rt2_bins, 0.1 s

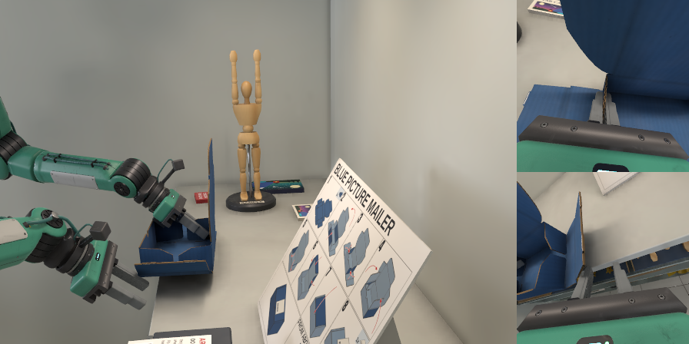R 485 -103 796, 72 20 -66, -5 -94 -34, 36. L 601 201 794, 75 -8 -65, -9 -100 3, 3. Base. Camera 625 -1089 1266, 8 96 -25, 99 -9 -3

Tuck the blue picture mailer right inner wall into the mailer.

0 128 134 138 128 128 128 172 128 128 128 128 128 128 255 128 128 128
